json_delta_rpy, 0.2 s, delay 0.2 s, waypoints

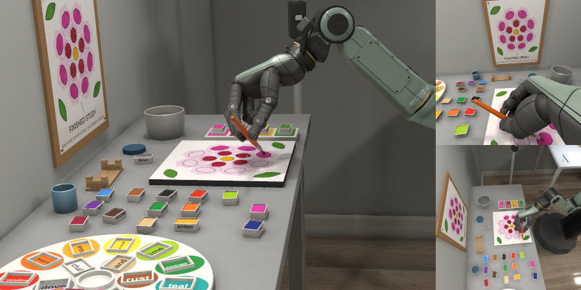R 609 217 87, 11 60 -79, 97 -24 -5, 6, tips 20 43 149, 31 66 150, 8 69 150, -14 52 68. Camera 356 1390 425, 25 -93 -29, -97 -24 -5

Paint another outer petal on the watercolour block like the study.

{"arm": {"position": {"x": -9.5, "y": 51.2, "z": 14.7}, "rotation": {"roll": -0.1, "pitch": 0.0, "yaw": 0.5}, "grip": 0.00, "thumb": {"thumb_x": 4.2, "thumb_y": 18.1, "thumb_z": -6.1}, "index": {"index_x": -2.9, "index_y": -12.4, "index_z": -4.9}, "middle": {"middle_x": -0.9, "middle_y": -5.7, "middle_z": -2.4}, "ring": {"ring_x": 0.0, "ring_y": -0.9, "ring_z": -0.1}}}
